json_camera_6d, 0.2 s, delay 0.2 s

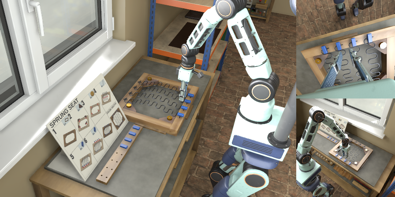R 189 -17 1626, -5 79 61, -38 54 -75, 29. Base. Camera 1070, 5 -80 -60
{"arm": {"position": [0.189, -0.017, 1.626], "rotation": [0.923, 0.271, -0.273, -0.381, 0.544, -0.748], "gripper": 0.029}, "base": [0.000, 0.000, 0.000]}

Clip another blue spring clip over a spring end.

{"arm": {"position": [0.127, 0.026, 1.564], "rotation": [0.923, 0.271, -0.273, -0.381, 0.541, -0.750], "gripper": 0.029}, "base": [0.000, 0.000, 0.000]}
